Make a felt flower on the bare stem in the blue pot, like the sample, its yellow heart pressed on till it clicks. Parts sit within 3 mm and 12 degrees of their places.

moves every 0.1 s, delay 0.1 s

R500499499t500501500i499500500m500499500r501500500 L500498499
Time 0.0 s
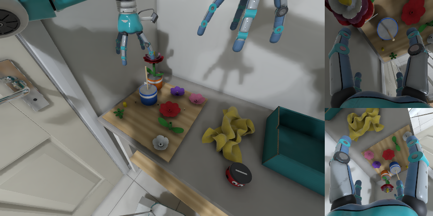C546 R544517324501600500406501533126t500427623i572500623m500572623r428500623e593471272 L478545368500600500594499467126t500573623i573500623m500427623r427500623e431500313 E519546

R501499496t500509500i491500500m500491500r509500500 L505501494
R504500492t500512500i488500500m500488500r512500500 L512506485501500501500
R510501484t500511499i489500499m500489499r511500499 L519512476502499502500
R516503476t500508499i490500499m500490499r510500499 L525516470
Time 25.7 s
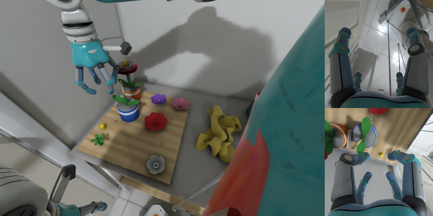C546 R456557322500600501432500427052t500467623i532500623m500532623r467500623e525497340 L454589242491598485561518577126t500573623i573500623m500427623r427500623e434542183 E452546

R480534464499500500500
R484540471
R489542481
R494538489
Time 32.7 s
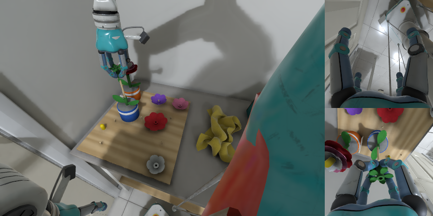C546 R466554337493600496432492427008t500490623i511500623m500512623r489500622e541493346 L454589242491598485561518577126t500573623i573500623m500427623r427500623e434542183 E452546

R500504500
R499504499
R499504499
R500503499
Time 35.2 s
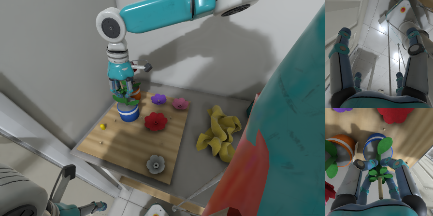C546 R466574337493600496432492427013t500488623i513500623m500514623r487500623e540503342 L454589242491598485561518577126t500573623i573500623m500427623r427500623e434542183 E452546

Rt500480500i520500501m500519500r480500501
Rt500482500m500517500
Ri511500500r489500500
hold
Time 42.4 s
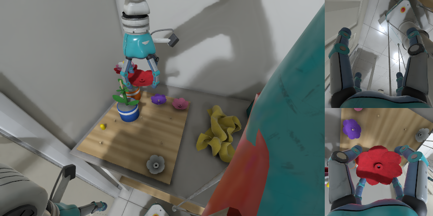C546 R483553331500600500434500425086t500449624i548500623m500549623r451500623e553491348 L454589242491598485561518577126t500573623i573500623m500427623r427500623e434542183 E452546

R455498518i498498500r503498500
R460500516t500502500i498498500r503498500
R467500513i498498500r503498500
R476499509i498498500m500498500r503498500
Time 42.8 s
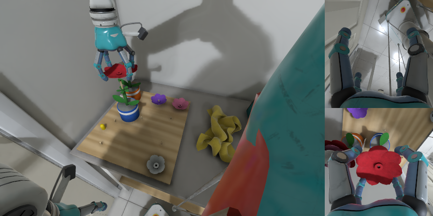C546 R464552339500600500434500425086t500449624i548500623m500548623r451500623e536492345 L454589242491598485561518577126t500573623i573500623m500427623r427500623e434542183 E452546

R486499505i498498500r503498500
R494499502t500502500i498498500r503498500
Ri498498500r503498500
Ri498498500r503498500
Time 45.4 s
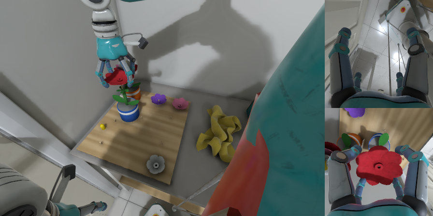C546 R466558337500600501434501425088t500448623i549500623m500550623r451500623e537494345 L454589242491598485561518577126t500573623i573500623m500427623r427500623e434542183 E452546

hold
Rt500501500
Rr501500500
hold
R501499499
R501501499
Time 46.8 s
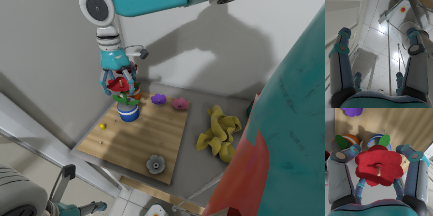C546 R466565337500600501434500425095t500445623i553500623m500553623r447500624e536497343 L454589242491598485561518577126t500573623i573500623m500427623r427500623e434542183 E452546

hold
hold
Ri501500500
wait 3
R501494499
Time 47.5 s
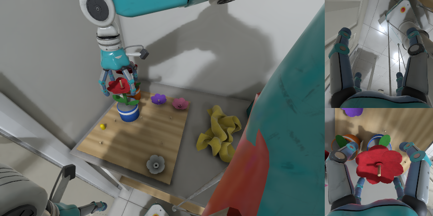C546 R466565337500600501434501425104t500441624i558500623m500558623r441500624e536497343 L454589242491598485561518577126t500573623i573500623m500427623r427500623e434542183 E452546

R501487499
R500477500
R501470500t500504500i496500500m500496500r503500500
R504472500t500505500m500495500r504500500
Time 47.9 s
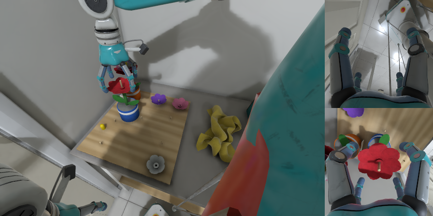C546 R466558338500600501434501425104t500441624i558500623m500558623r441500624e537493345 L454589242491598485561518577126t500573623i573500623m500427623r427500623e434542183 E452546

R509479501i496500500m500495500
R519489504t500503500i495500500m500495500r504500500
R530498507r504500500
R539508510t500502500r504500500
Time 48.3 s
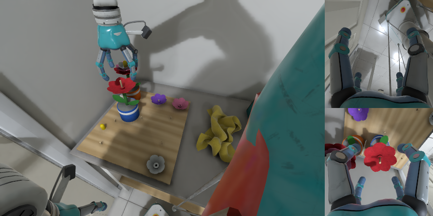C546 R470551338500600501434501425094t500446624i554500623m500553623r445500624e542490347 L454589242491598485561518577126t500573623i573500623m500427623r427500623e434542183 E452546

R544514511t500502500
R546516511i495500500m500495500r504500500
R546517512t500502500i493500500m500494500r505500500
R546517512t500501500i498500500m500498500r502500500
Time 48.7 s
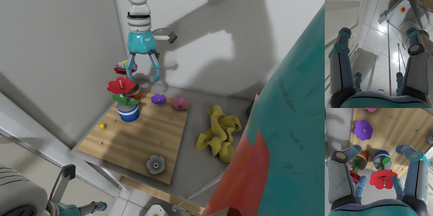C546 R489557343500600501433500425088t500448623i550500623m500550623r449500623e560490348 L454589242491598485561518577126t500573623i573500623m500427623r427500623e434542183 E452546

R545518511i503500500m500503500r498500500
R544520511
R542524511
R535531509499500500500
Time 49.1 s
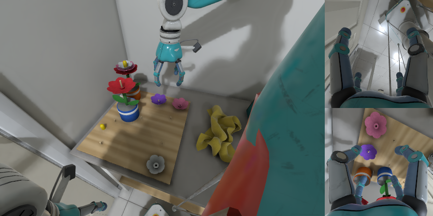C546 R509565348500600501434500425087t500449623i550500623m500549623r450500624e577487346 L454589242491598485561518577126t500573623i573500623m500427623r427500623e434542183 E452546

R528537507
R518537504
R509534501
R503524500
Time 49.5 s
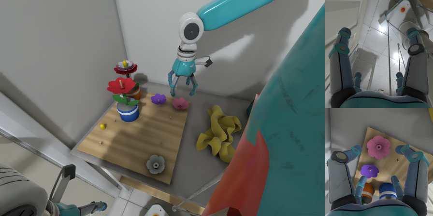C546 R521583351500600500434499425088t500449623i551500623m500550623r449500623e582493342 L454589242491598485561518577126t500573623i573500623m500427623r427500623e434542183 E452546

R501515500e495507499
R501506500
hold
R500499499
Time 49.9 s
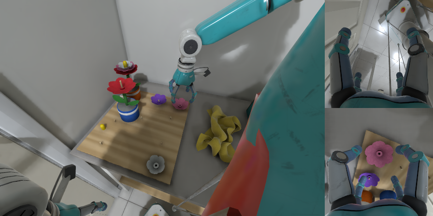C546 R522589351500600500434500425088t500449623i551500623m500550623r449500623e581495342 L454590242491598485561518577126t500573623i573500623m500427623r427500623e434542183 E452546

hold
hold
R500502500
R501506500
R501513500
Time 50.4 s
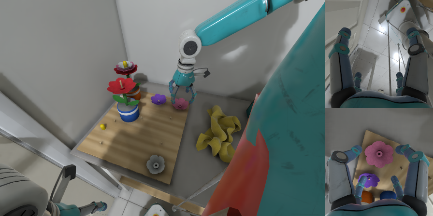C546 R522591351500600500434500425088t500449623i551500623m500550623r449500623e581496342 L454590242491598485561518577126t500573623i573500623m500427623r427500623e434542183 E452546

R501519500500499500500
R501522499
R500521500
R500515500
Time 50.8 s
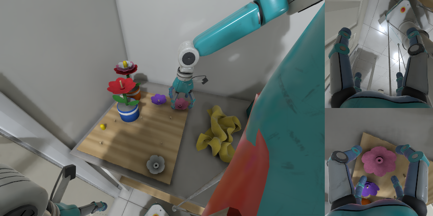C546 R522599351500600500434500425088t500449623i551500623m500550623r449500623e579500340 L454590242491598485561518577126t500573623i573500623m500427623r427500623e434542183 E452546

R500508499
R501503499
hold
hold
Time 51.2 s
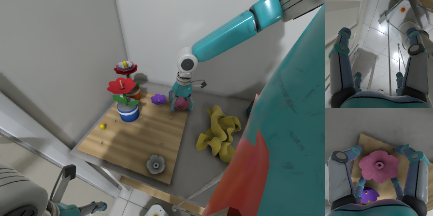C546 R522603351500600500434500424088t500449623i551500623m500550623r449500623e577504339 L454590242491598485561518577126t500573623i573500623m500427623r427500623e434542183 E452546

Rt500505500i496500500m500496500r503500500
Ri495500500m500495500r510500500
Rt500504500m500495500
Rt500503500i495500500m500495500r505500500
Ri495500500m500495500r503500500
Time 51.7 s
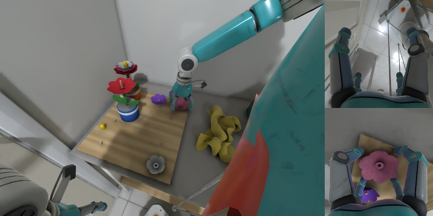C546 R522603351500600500434500425079t500453623i547500623m500546623r456500623e577504339 L454590242491598485561518577126t500573623i573500623m500427623r427500623e434542183 E452546

Rt500504500i495500500
Rt500501500i498500500m500498500r503500500
Rt500501500i499500500m500498500
Rt500501500i498500500m500498500
hold
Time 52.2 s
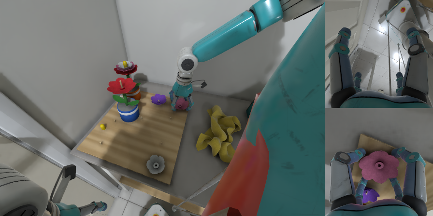C546 R522603351500600500434500425071t500457624i542500623m500541623r460500624e577504339 L454590242491598485561518577126t500573623i573500623m500427623r427500623e434542183 E452546

Rm500498500
Rt500502500i501500500m500501500r499500500
Ri501500500m500501500
R500498500
R500493500500499500500
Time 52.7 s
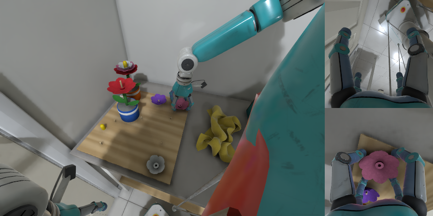C546 R522603351500600500434500425069t500459624i541500623m500541623r460500624e577504339 L454590242491598485561518577126t500573623i573500623m500427623r427500623e434542183 E452546

R500486500
R500475499
R500464499
R500454500
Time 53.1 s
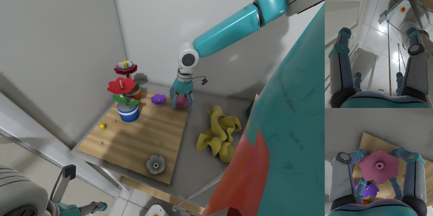C546 R522595351500600500435500424069t500459624i541500623m500541623r460500624e580497341 L454590242491598485561518577126t500573623i573500623m500427623r427500623e434542183 E452546

R500449500
R495449498
R487450496
R477457493
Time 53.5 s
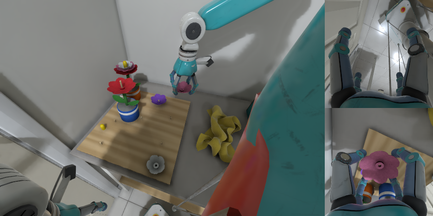C546 R521576351500600500435500424069t500459624i541500623m500541623r460500624e584487343 L454590242491598485561518577126t500573623i573500623m500427623r427500623e434542183 E452546

R468466490
R460475488
R454481486
R452484486
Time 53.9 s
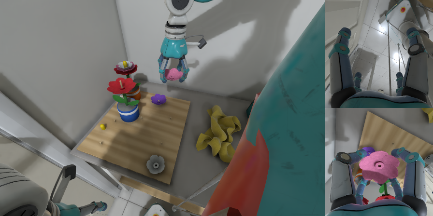C546 R505560347500600500435500424069t500459624i541500623m500541623r460500624e572486347 L454590242491598485561518577126t500573623i573500623m500427623r427500623e434542183 E452546

R451485486
R451486485
R451486485
R452486486
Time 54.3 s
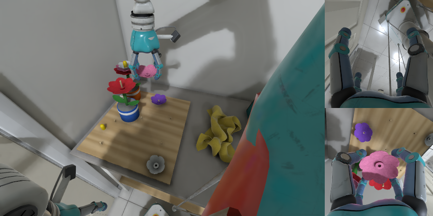C546 R485554341500600500435500424068t500459624i541500623m500541623r460500624e557490348 L454590242491598485561518577126t500573623i573500623m500427623r427500623e434542183 E452546

R453487486e452498495
R458492487e458498493
R466498489e466502491
R478503493e478505492
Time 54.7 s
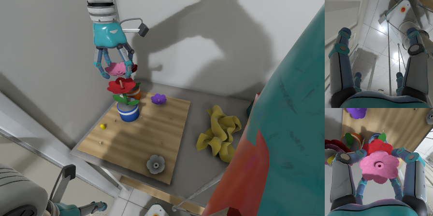C546 R463550335500600500435500424068t500459624i541500623m500541623r460500624e533490345 L454589242491598485561518577126t500573623i573500623m500427623r427500623e434542183 E452546

R490506497
R497504499
hold
R501499499
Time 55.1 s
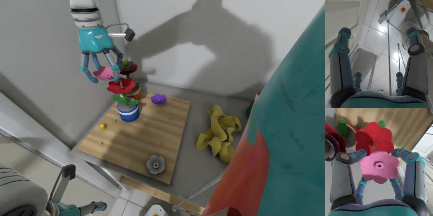C546 R458552334500600500435500424068t500459624i541500623m500541623r460500624e530492344 L454589242491598485561518577126t500573623i573500623m500427623r427500623e434542183 E452546

hold
hold
R503499501
R507500503
